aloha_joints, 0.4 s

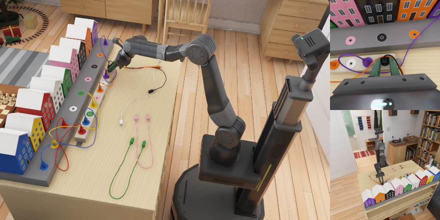R joints 20 36 64 19 43 -30, 706 -246 916, 64 1 -77, 1 -100 0, 24. Torso joints 263. Base. Camera 298 1066 1962, 6 -71 -70, -99 -15 7
[0.346, 0.631, 1.114, 0.331, 0.756, -0.520, 0.22, 0.263, 0.000, 0.000, 0.000]

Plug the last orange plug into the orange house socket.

[0.350, 0.615, 1.121, 0.330, 0.766, -0.519, 0.22, 0.263, 0.000, 0.000, 0.000]
